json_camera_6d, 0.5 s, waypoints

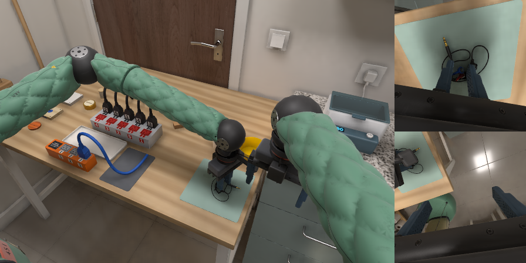R 178 134 617, -1 75 66, 84 36 -40, 110. L 86 166 861, 0 75 66, -75 43 -50, 25. Camera 720, 0 -75 -66
{"right": {"position": [0.178, 0.134, 0.617], "rotation": [0.541, -0.553, 0.634, 0.841, 0.362, -0.402], "gripper": 0.110}, "left": {"position": [0.086, 0.166, 0.861], "rotation": [0.659, 0.499, -0.562, -0.752, 0.434, -0.497], "gripper": 0.025}}

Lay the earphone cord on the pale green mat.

{"right": {"position": [0.177, 0.134, 0.616], "rotation": [0.541, -0.552, 0.635, 0.841, 0.362, -0.402], "gripper": 0.110}, "left": {"position": [0.082, 0.170, 0.869], "rotation": [0.661, 0.498, -0.561, -0.751, 0.435, -0.498], "gripper": 0.025}}
